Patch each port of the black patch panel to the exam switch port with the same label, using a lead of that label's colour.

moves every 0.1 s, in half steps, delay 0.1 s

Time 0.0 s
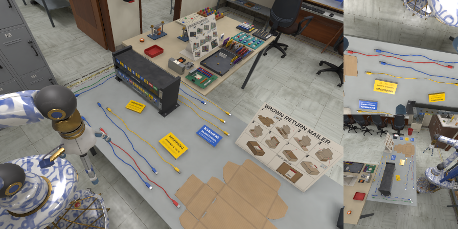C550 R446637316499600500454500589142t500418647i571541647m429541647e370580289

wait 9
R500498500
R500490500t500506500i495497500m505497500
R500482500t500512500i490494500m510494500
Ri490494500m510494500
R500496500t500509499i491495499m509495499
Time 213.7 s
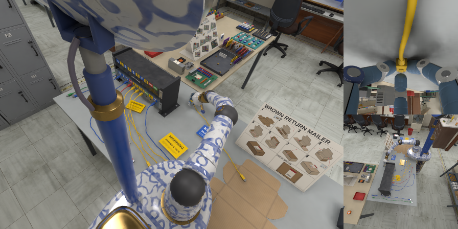C550 R556731477473577558405469497013t500485646i514509646m490506647e570642370

Rm505497500
Rt500499501i500498500m501499499
Rt500505498i491494496m508495494
Rt500504498i493495496m506497495
R500498500t500505498i492495496m507497496
R499488498t500505498i493494496m506497497
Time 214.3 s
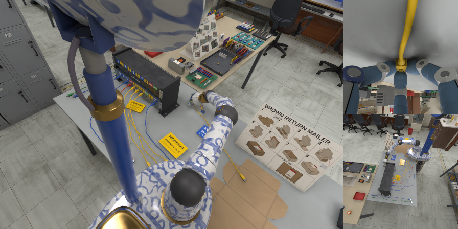C550 R556731477473577558405469497007t500486645i512508646m495503645e570642370

R500474500t500506497i492494495m507496496
R500464500t500507497i491493495m508496496
R500464500t500508496i490492494m508496495
R500466500t500509496i489492494m509495495
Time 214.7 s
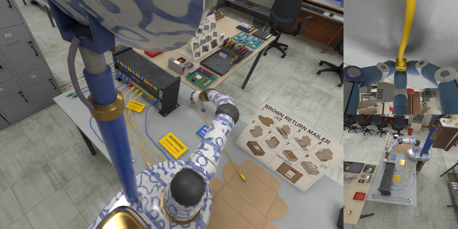C550 R556727477473577558405469497007t500486645i512508646m495502645e570638370

R502474499t500510496i488491493m510495494
Rt500511495i487490492m511494493
R499498498
hold
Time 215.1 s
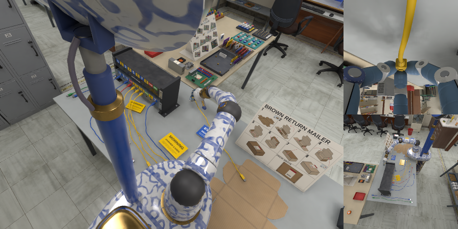C550 R556721477473577558405468497006t500486645i512508646m496502645e571634369

hold
R500484500501502502500
R496468497503506501500
R486452485502514499500
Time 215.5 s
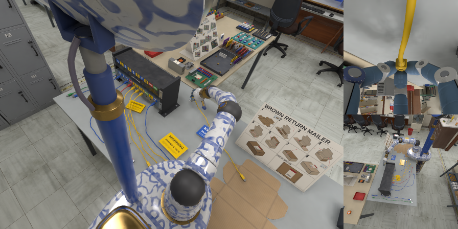C550 R556720477473577558405468498006t500486645i512508646m496502645e571634369

R472446467502522499500
R454456440503526501500t500511494i487489491
R438474419503526501500t500513493i485487490m513492491
R427486405502528499500t500515492i483486488m515491489
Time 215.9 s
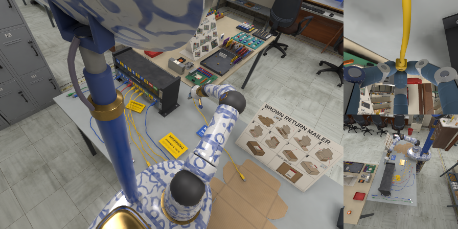C550 R550710470482575563406468511006t500486645i512508646m496502645e566615365

R420494397500530500500i482485487m515491488
R421496394500530500500e397426483
R422498396502528499500m515491489
R424498400502528499500
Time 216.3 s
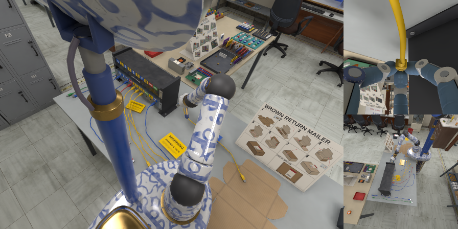C550 R534708448496574567410467530005t500486645i512508645m496502645e547595361

R422498401502530499500
R419498398499530498500
R417500399499530498500t501516491
R416500410501530497500e414492481
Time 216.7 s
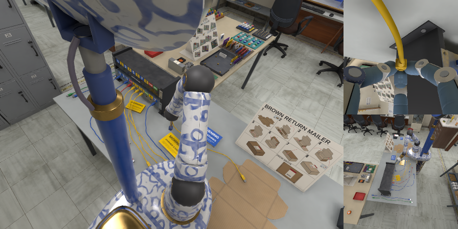C550 R519707426511573568419467549005t500486645i512507645m496502645e526586356

R417498435501528497500
R413496479501528497500
R405496521500530500500
R402494555500530500500t501513493i486486490m511493492
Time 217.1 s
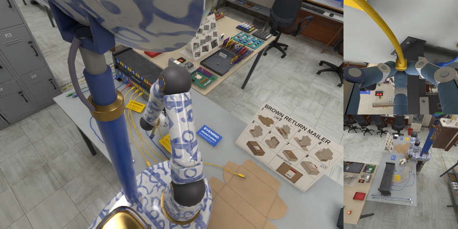C550 R502706413527571565431468564005t500487645i512508645m496502645e509586353

R404490576501528497500t501511494i489488492m507495495
R406490584501528497500t501511494
R410494584502526499500t501512494i487487491m508494494
R429506581502522499500t501514492i486486489m511493492
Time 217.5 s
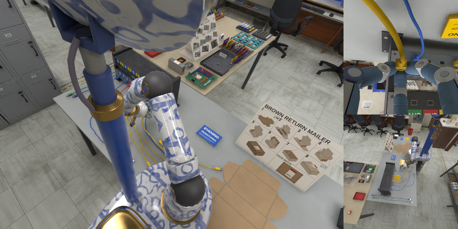C550 R482704428542570557446469578005t500486645i512507645m496502645e496598359

R453518576502518499500t501516491i484485488m513492490
R486532565503512501500t501516491i483484487m514491490
R515540555t501516491m513491490
R531536547503500501500t501516491
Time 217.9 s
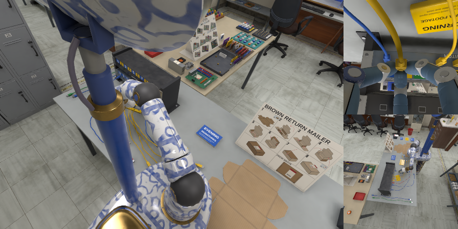C550 R471708443551570550458469585005t500486645i512507645m496502645e489617367

R533528539
R524516526t501514492i485486489m509493493
R514506515t501512494i488488492m506496496
R507500505t501512494
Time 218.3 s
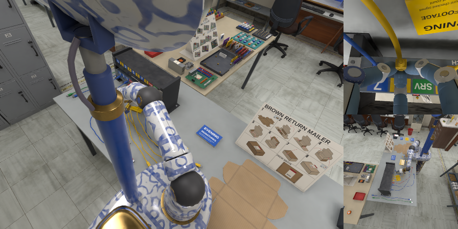C550 R477714452551570551458468585005t500486645i512507645m496502645e491624371

Rt501512494
Rt501512493m506495496
hold
hold
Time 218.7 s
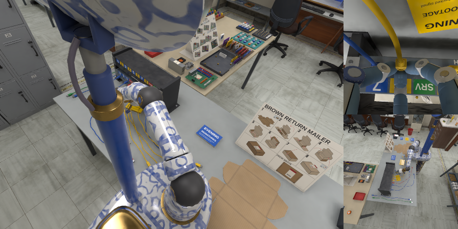C550 R478714452551569551458468585005t500486645i512507646m496502645e491624371

R505500504503500501500
R510500511
R514498515504500503500t501513494i487487491m505496497
R514498515
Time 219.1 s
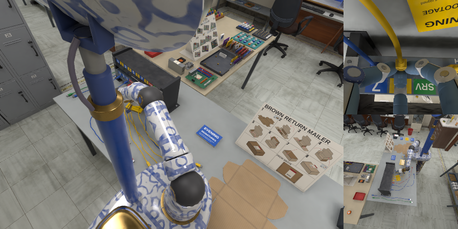C550 R479714453551569552458467585005t500486645i512507646m496502645e492624371

R514498513503500501500
R511500512
R510500511
R509500509t501514492i486486489m507495495
